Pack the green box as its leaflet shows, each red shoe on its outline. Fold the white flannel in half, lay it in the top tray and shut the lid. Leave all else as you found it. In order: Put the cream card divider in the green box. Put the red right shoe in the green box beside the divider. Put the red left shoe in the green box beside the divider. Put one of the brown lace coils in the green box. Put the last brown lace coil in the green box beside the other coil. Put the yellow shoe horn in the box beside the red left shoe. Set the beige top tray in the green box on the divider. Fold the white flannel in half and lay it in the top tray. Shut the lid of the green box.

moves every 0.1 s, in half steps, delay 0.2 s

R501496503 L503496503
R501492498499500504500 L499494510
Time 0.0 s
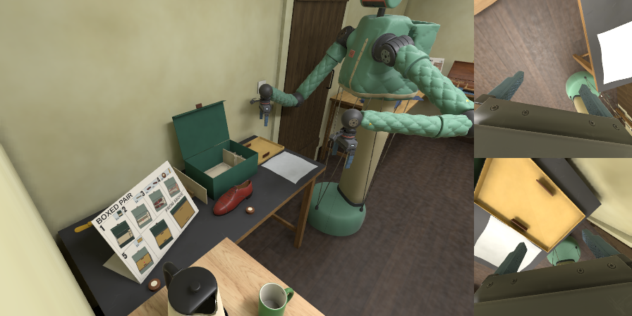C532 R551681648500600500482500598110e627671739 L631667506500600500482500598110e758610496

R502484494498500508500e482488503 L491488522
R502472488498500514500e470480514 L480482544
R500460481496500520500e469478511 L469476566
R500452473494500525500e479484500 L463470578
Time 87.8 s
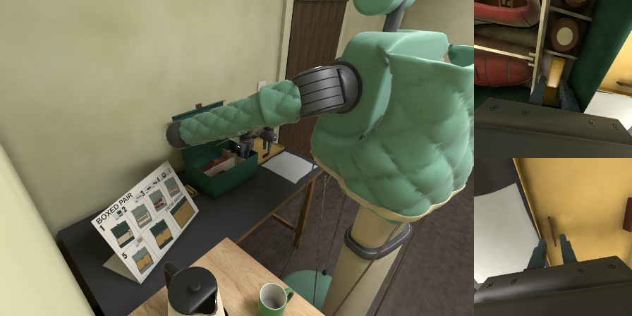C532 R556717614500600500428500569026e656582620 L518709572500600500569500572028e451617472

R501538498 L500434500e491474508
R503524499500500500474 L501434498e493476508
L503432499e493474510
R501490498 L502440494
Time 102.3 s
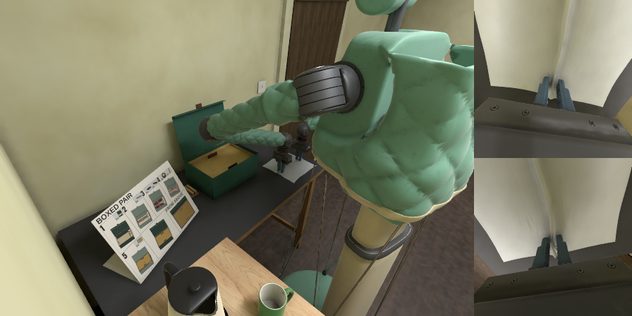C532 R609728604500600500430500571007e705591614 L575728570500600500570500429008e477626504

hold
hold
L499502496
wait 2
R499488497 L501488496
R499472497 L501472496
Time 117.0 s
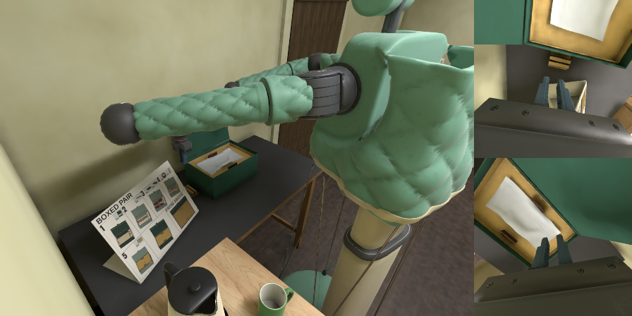C532 R489658582482598499477496597016e620575613 L437682518500600500573500431016e431574402

R482440498497534510500 L495496490
R477446499497534510500
R471444499499534510500
R466450500503534511540
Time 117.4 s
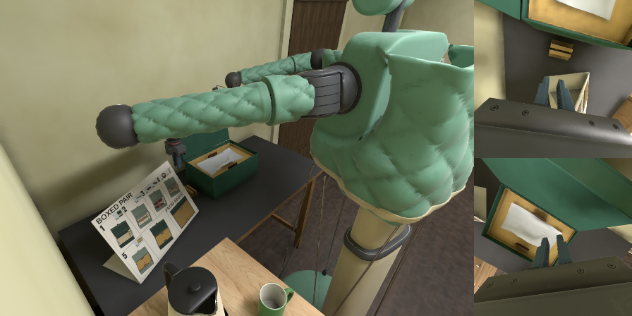C532 R486645583475597502503498600016e621570614 L432682512500600500573500431016e433572396

R462452501505534512540e457482484
R456456499505534510540 L505496497e496502518
R452458499505534510534
R446460500505534510500
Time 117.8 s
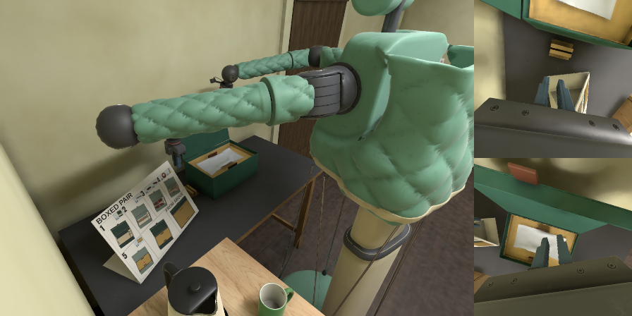C532 R478634583469594511528499596026e617565613 L432682512500600500573500431016e433573396

R446472500505534510500
R443468501505534510500
R443470501505532510500
R452474499505526510500
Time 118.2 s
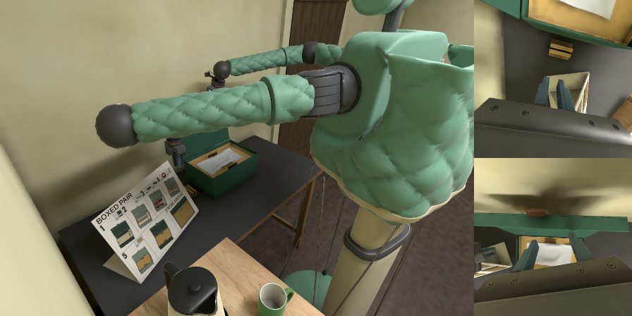C532 R466627583467592522551498586060e606561608 L432682512500600500573500431016e432572396

R469480499504518508500
R485486500501512504500
hold
hold
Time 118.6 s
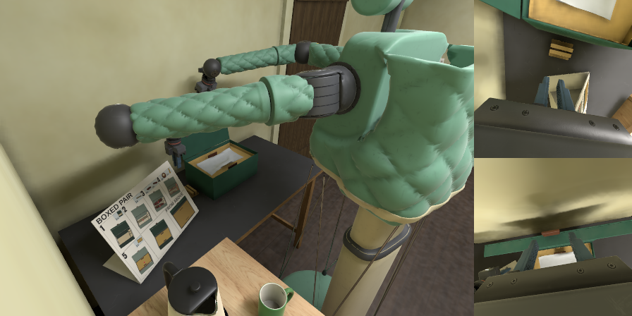C532 R456623583466589531566499575060e596559602 L432682512500600500573500431016e432572396

R504498499
R503498499
hold
hold
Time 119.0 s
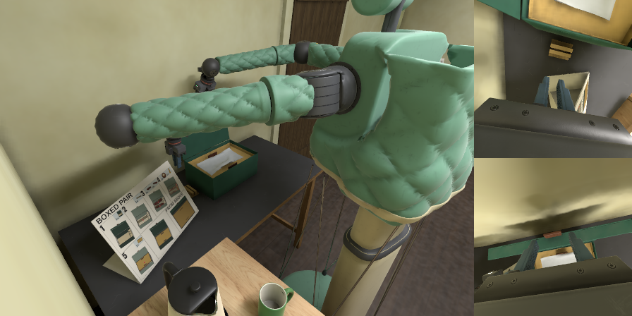C532 R455622583466589532569500572060e595560602 L432681512500600500573500431016e432572396

R503496497
L503496497
hold
hold
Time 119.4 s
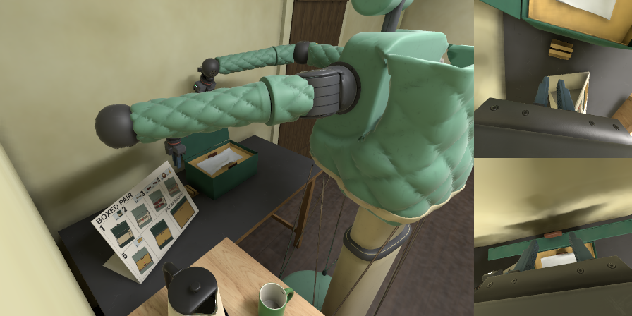C532 R455622583466589532569500572060e595560602 L432682512500600500573500431016e432572396

hold
R501504503
R496516505502500501500
R493526508
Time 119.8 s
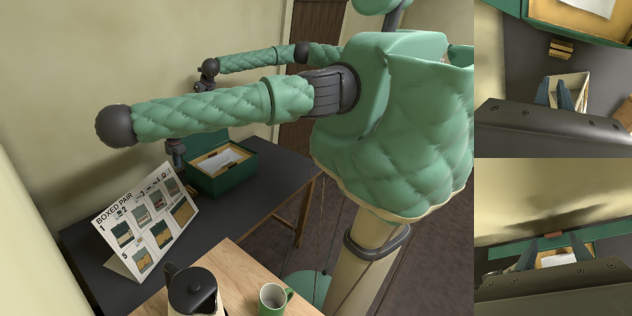C532 R455622583466589532569500572060e595560602 L432682511500600500573500431016e433572396

R491530510
R493528510
R496520507e478516485
R501508504e480510485
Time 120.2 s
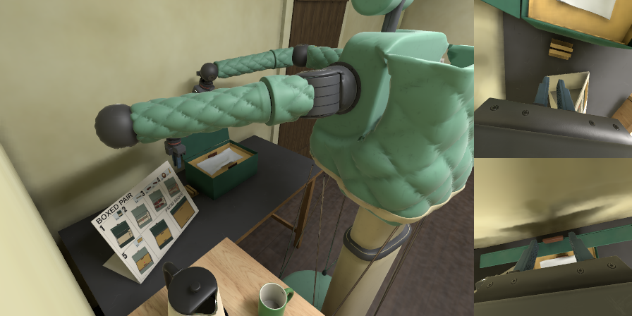C532 R452628585466588533569500572060e594563601 L432682511500600500573500431016e432572396

Le497504516
R504496499
R504500499500500500476
R502494501
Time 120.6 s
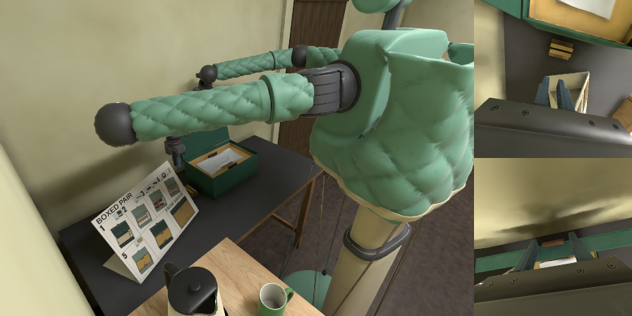C532 R452631586466588533569500572060e593564600 L432682511500600500573500431016e432571396

hold
hold
hold
hold
